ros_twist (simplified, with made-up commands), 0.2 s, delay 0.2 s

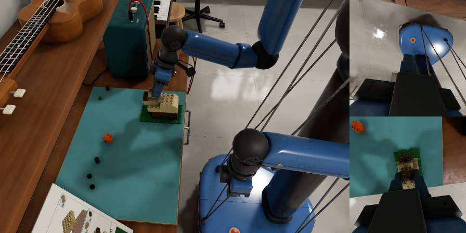R 442 -142 836, 26 0 -97, 1 -100 0, 30. L 190 214 807, 0 0 -100, 1 -100 0, 0. Base. Camera 331 558 1510, 4 -65 -76, -100 -8 1

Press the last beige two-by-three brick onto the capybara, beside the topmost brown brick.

right_twist: {linear: {x: 0.002, y: 0.000, z: -0.028}, angular: {x: 0.00, y: 0.00, z: 0.00}}
right_gripper: {position: 0.020}
left_twist: {linear: {x: 0.000, y: 0.000, z: 0.000}, angular: {x: 0.00, y: 0.00, z: 0.00}}
left_gripper: {position: 0.000}
cmd_vel: {linear: {x: 0.000, y: 0.000}, angular: {z: 0.00}}
